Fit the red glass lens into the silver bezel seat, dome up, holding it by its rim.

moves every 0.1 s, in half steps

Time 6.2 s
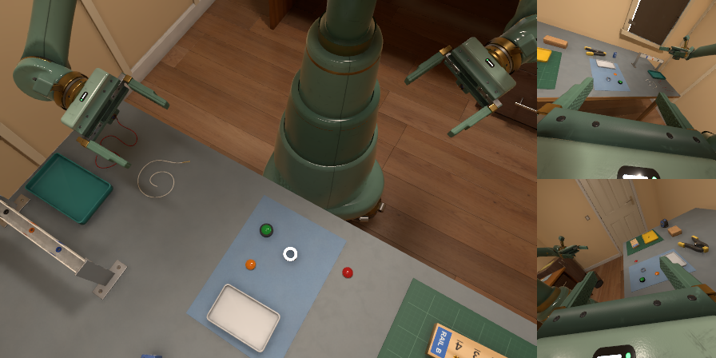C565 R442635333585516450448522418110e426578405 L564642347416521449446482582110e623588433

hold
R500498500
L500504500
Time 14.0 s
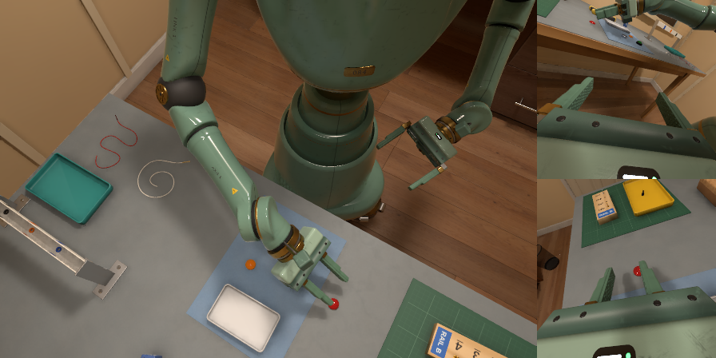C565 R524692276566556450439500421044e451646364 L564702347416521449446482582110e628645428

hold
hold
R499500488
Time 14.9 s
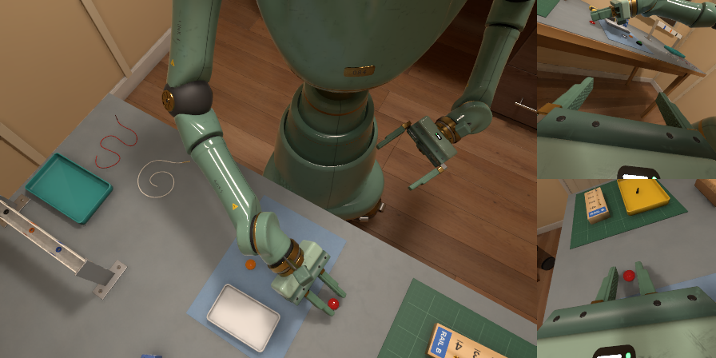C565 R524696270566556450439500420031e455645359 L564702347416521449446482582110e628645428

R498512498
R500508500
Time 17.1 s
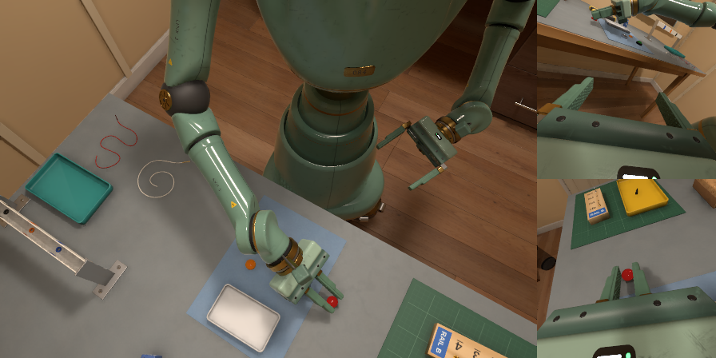C565 R522693271565557449439500421021e453645360 L564702347416521449446482582110e628645428

R469462544500506498500
R456470557500508500500
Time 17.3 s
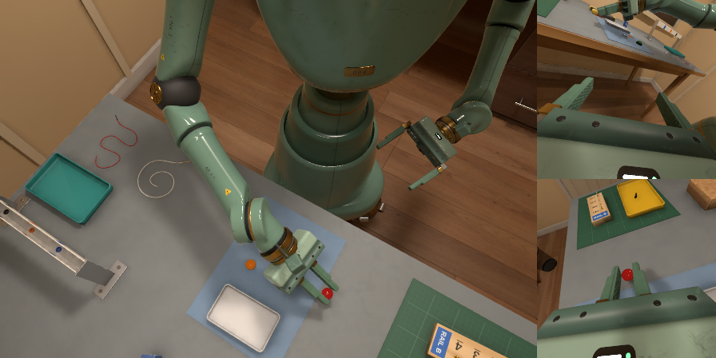C565 R519689275564556448437500422021e447645365 L564702347416521449446482582110e628645428

R452482563500510500500
R452494561500510498500
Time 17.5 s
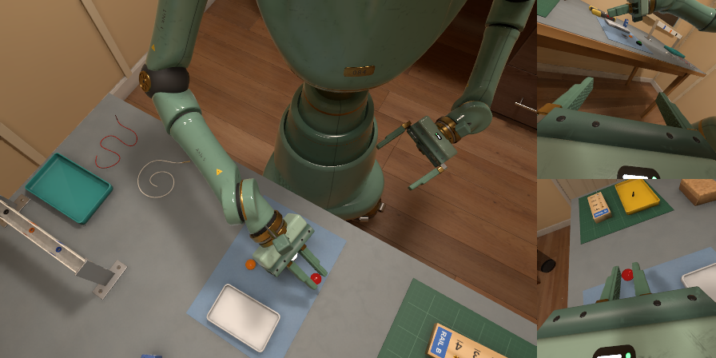C565 R514687282562557445434500425021e442645373 L564702347416521449446482582110e628645428

R458502551500508498500
R467506542
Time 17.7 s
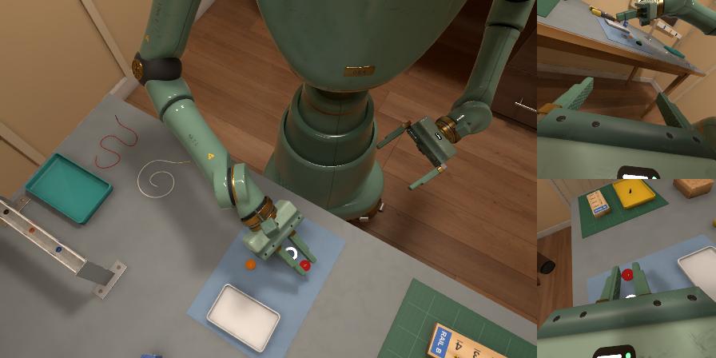C565 R509687287560556444432500427021e438645379 L564702347416521449446482582110e628645428

R478508529500502500500
R485506519
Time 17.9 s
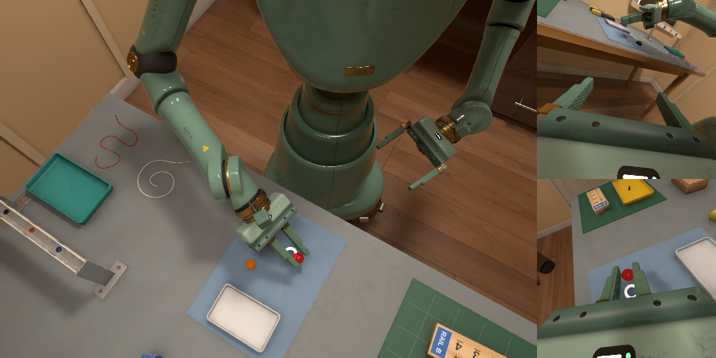C565 R507688290560556443431500427021e435644383 L564702347416521449446482582110e628645428

R491504509
hold
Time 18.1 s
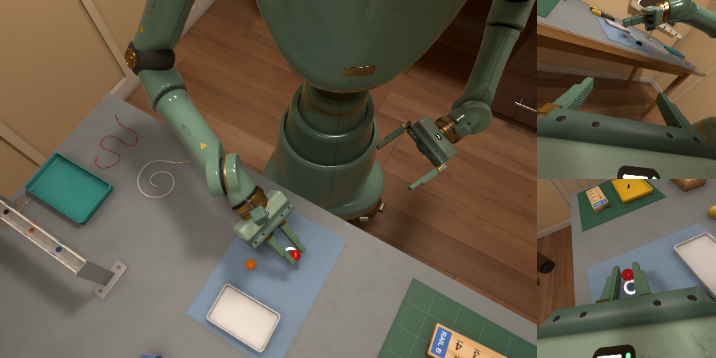C565 R505688292560556443431500428021e434644384 L564702347416521449446482582110e628645428

hold
hold
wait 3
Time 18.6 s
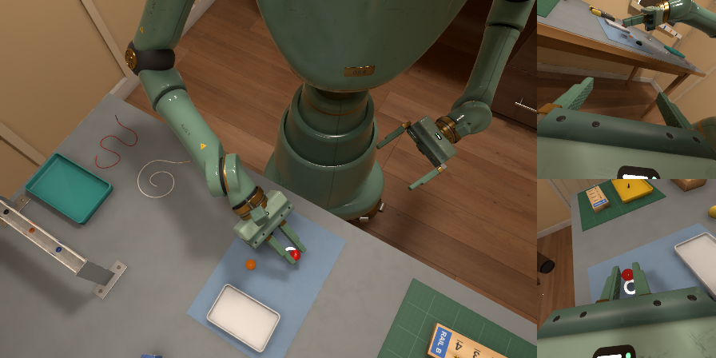C565 R505688292560556443431500428021e434644384 L564702347416521449446482582110e628645428

R493506508
R485514513
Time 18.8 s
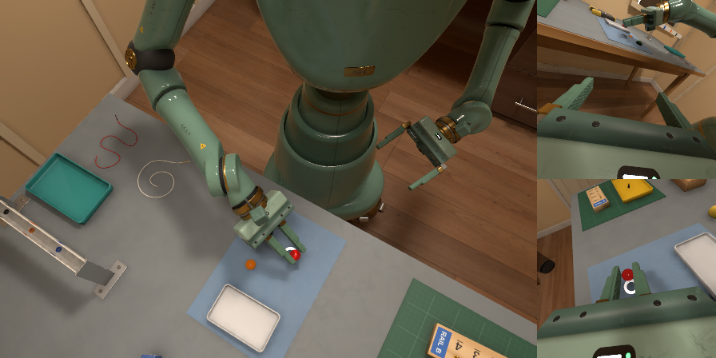C565 R505689292560556443431500428021e434644384 L564702347416521449446482582110e628645428

R485520513
R489522509
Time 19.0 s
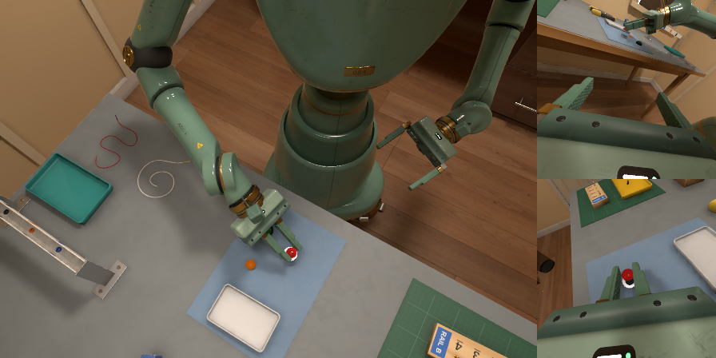C565 R503691294560556443431500428021e433643385 L564702347416521449446482582110e628645428

R496520506
R500514502
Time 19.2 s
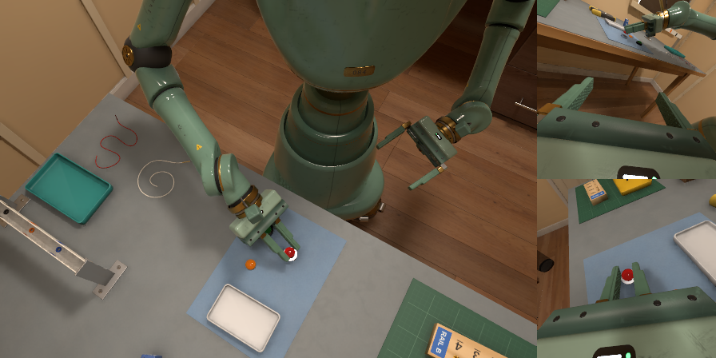C565 R502693295560556443431500428021e433643386 L564702347416521449446482582110e628645428

R502510500
R502508498
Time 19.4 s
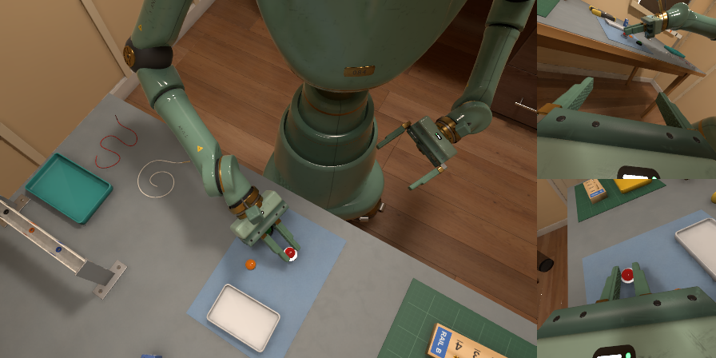C565 R503695295560556443431500428021e433644386 L564702347416521449446482582110e628645428

R502508500
R502506500
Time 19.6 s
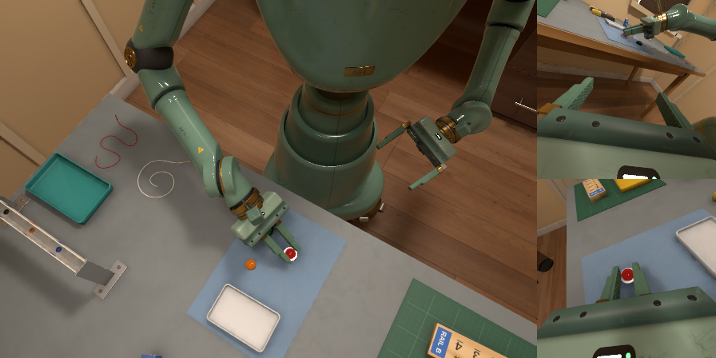C565 R503695294560556443431500428021e434644385 L564702347416521449446482582110e628645428

hold
hold
hold
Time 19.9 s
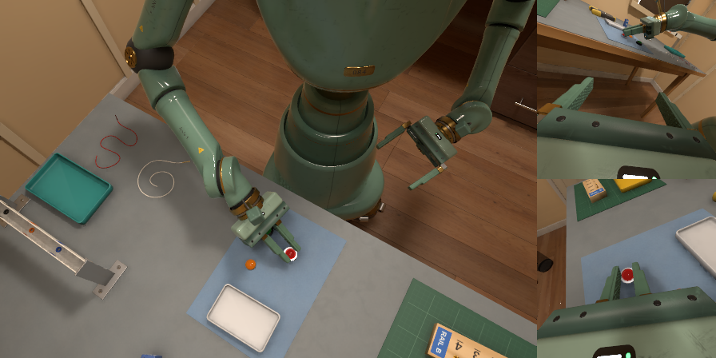C565 R503696294560556443431500428021e434644385 L564702347416521449446482582110e628645428

R500502500500500500508
R500502500500500500511
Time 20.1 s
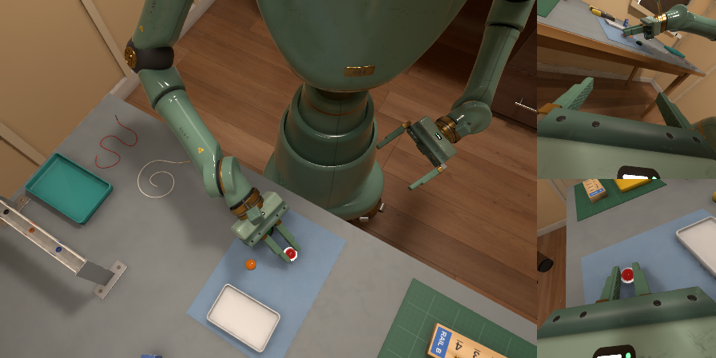C565 R503696294560556443431500428032e434644385 L564702347416521449446482582110e628645428

hold
R500496500
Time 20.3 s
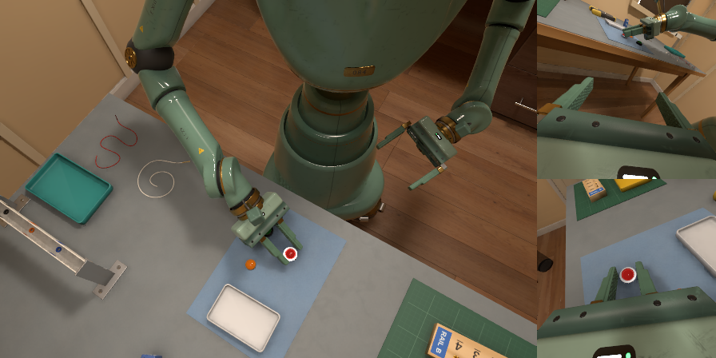C565 R503696294560556443431500428032e434644385 L564702347416521449446482582110e628645428

R498484502
R496470506500500500511
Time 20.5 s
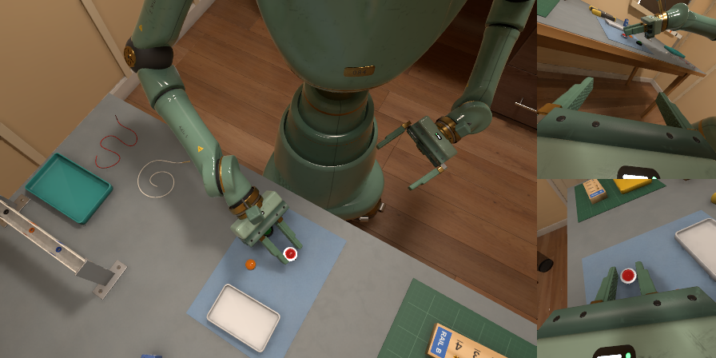C565 R503694295560556443431500428043e434644386 L564702347416521449446482582110e628645428

R489456511
R481448519500500500511
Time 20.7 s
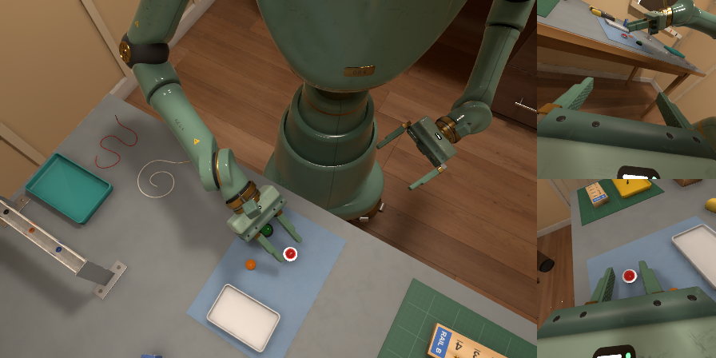C565 R501690296560556443431500428043e431642387 L564702347416521449446482582110e628645428

R474444526
R470448530500500500506
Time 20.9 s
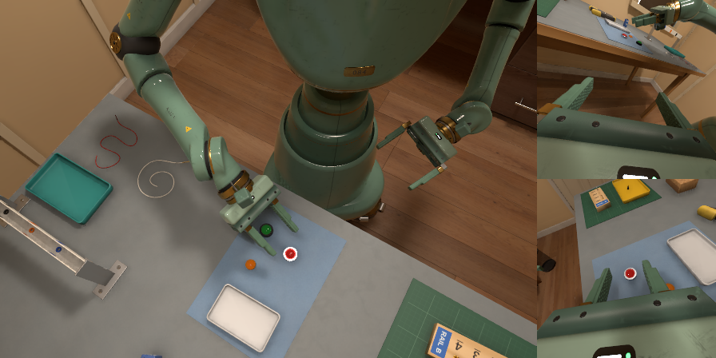C565 R498682299560556443431500428060e427640390 L564702347416521449446482582110e628645428

R472458528
R478468523
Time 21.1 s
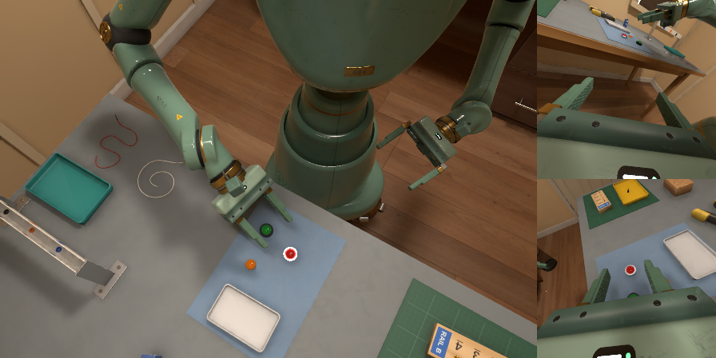C565 R495678302560556443431500428060e423637393 L564702347416521449446482582110e628645428

R487482513
hold
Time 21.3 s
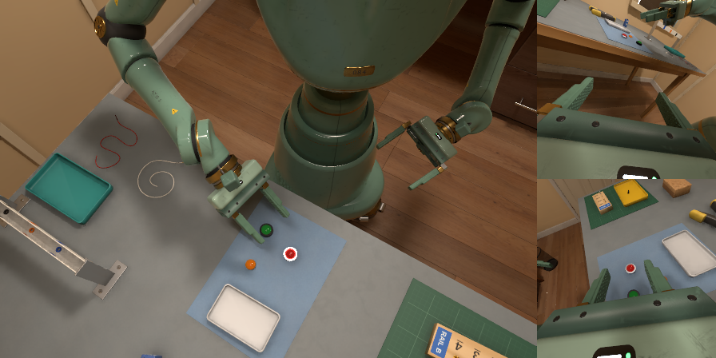C565 R494677303560556443431500428060e421635394 L564702347416521449446482582110e628645428

hold
hold
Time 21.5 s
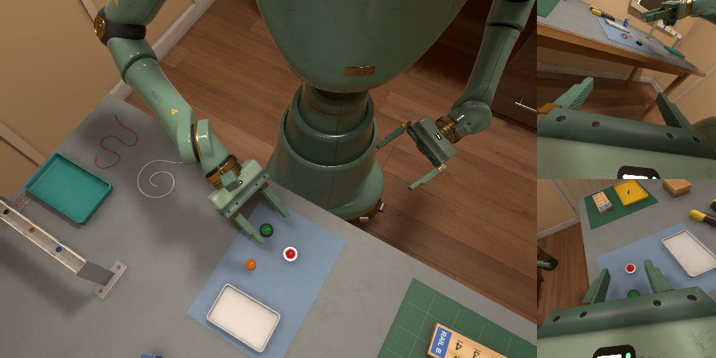C565 R494677303560556443431500428060e421635394 L564702347416521449446482582110e628645428

hold
hold
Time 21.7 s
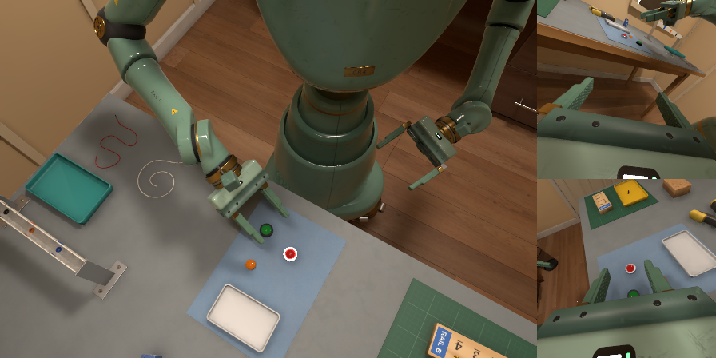C565 R494677303560556443431500428060e421635394 L564702347416521449446482582110e628645428

hold
hold
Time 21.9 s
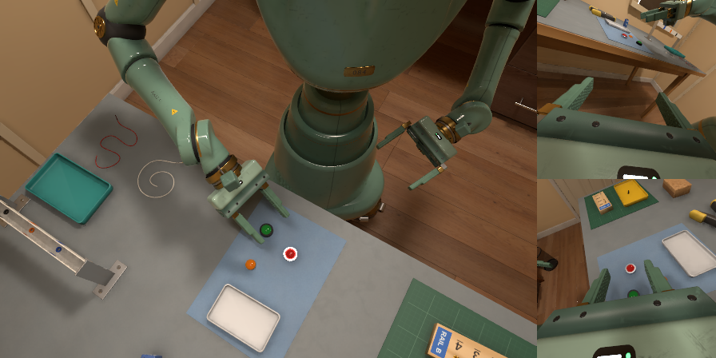C565 R494677303560556443431500428060e421635394 L564702347416521449446482582110e628645428

hold
hold
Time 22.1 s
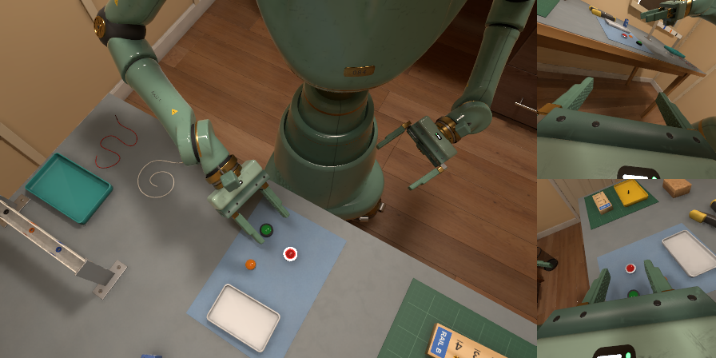C565 R494677303560556443431500428060e421635394 L564702347416521449446482582110e628645428

done
